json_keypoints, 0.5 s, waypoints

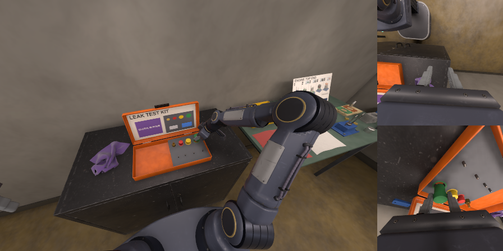R 510 -215 67, 36 35 -87, -70 71 0, 35. L 262 423 268, 0 0 -100, 0 100 0, 39. Base. Camera 50 -23 651, 68 -20 -70, -28 -96 0
{"right": {"points": [467.2, -256.8, 171.1, 529.4, -234.4, 67.3, 491.3, -195.4, 67.2]}, "left": {"points": [261.8, 423.7, 387.8, 261.6, 452.5, 267.6, 261.8, 393.7, 267.9]}, "base": [0.0, 0.0, 0.000]}

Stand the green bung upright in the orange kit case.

{"right": {"points": [467.0, -257.1, 159.6, 527.5, -233.0, 55.8, 492.6, -197.4, 55.6]}, "left": {"points": [261.5, 423.9, 387.7, 261.3, 452.9, 267.6, 261.5, 394.0, 267.9]}}
